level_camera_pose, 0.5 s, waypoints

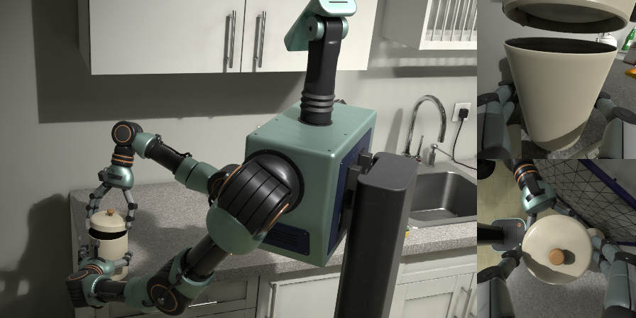R -295 782 1425, -14 93 -34, -90 2 43, 103, tips 0 -60 146, 12 60 147, -12 61 147. L -302 884 1410, 5 18 98, 100 0 -6, 99, tips 0 59 146, 12 -56 147, -12 -57 147. Camera 950, 3 38 93, 100 -7 0
R426695606486593466410502543103t500500500i500500500m500500500 L425721602505518598600500494099t500500500i500500500m500500500

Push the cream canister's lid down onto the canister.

R425698605485593466410501543089t500538497i500471500m500469500 L425721603505518598600500495084t500462497i500530499m500531499
